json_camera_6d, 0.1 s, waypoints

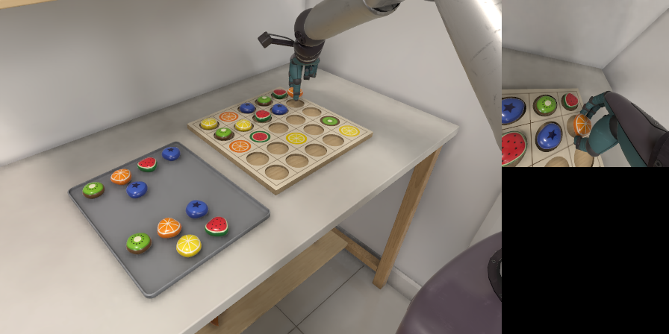R 123 -209 980, 0 78 63, 6 -63 78, 37, tips 14 18 124, 24 71 125, 7 71 125, -10 43 56, -22 41 51. Camera 1256, 0 -78 -62
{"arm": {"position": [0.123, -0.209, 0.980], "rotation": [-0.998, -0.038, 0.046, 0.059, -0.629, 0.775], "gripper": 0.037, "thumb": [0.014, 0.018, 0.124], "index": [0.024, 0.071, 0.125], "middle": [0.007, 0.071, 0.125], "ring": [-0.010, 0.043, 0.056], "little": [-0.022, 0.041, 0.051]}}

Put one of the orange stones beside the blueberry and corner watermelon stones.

{"arm": {"position": [0.128, -0.207, 0.989], "rotation": [-0.998, -0.040, 0.048, 0.062, -0.631, 0.773], "gripper": 0.023, "thumb": [0.015, 0.026, 0.123], "index": [0.024, 0.065, 0.124], "middle": [0.007, 0.067, 0.124], "ring": [-0.009, 0.041, 0.057], "little": [-0.021, 0.041, 0.052]}}
